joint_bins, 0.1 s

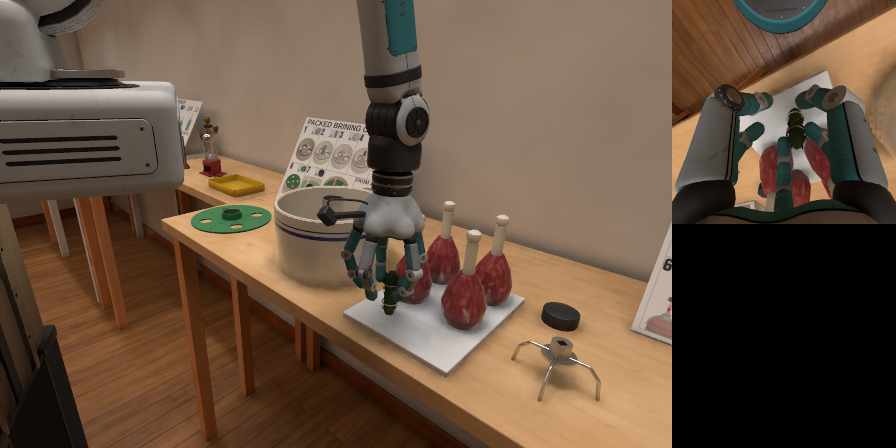R joints -6 42 126 -8 15 -19, 440 32 958, -4 -4 -100, 84 54 -6, 52, tips 0 -34 147, 33 -10 146, 20 28 147, -20 27 147, -32 -10 147. Torso joints 891. Base. Camera 170 -446 1269, 34 87 -36, 93 -36 2

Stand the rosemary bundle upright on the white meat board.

128 131 127 127 126 130 79 128 128 128 128 128 128 128 128 128 128 128 128 128 128 128 128 128 128 128
